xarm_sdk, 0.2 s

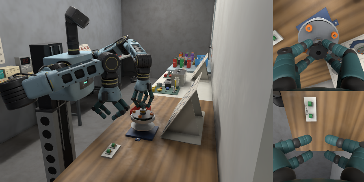R 360 -364 186, 0 0 -100, 99 -17 0, 22, tips 19 -19 109, 19 19 109, -19 19 109, -19 -19 109. L 450 -112 153, 0 0 -100, 64 77 0, 18, tips 19 15 129, 19 -19 131, -19 -14 129, -19 20 131. Base. Camera 570 -1043 517, -15 94 -30, 99 16 0
right.set_servo_cartesian([359.8, -363.7, 185.7, 179.8, -0.1, 80.3])
right.set_gripper_position(166)
right.move_thumb(18.6, -19.1, 109.1)
right.move_index(18.6, 18.8, 108.9)
right.move_middle(-18.6, 19.3, 108.8)
right.move_ring(-18.6, -18.8, 108.9)
left.set_servo_cartesian([449.7, -111.8, 153.2, 180.0, -0.2, 140.5])
left.set_gripper_position(134)
left.move_thumb(18.7, 14.5, 129.0)
left.move_index(18.6, -19.3, 130.6)
left.move_middle(-18.6, -14.0, 128.8)
left.move_ring(-18.6, 19.6, 130.7)
base.move(0.0, 0.0, 0.0)

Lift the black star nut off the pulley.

right.set_servo_cartesian([359.8, -363.7, 185.8, 179.7, 0.0, 80.3])
right.move_thumb(18.6, -19.3, 109.2)
right.move_index(18.6, 18.7, 109.0)
right.move_middle(-18.6, 19.5, 109.0)
right.move_ring(-18.6, -19.1, 109.0)
left.set_servo_cartesian([449.5, -111.2, 156.8, 180.0, -0.2, 177.0])
left.set_gripper_position(23)
left.move_thumb(18.6, 13.0, 128.3)
left.move_index(18.6, -8.0, 126.8)
left.move_middle(-18.6, -9.2, 126.9)
left.move_ring(-18.6, 7.7, 126.8)
base.move(-0.2, 0.1, 0.0)
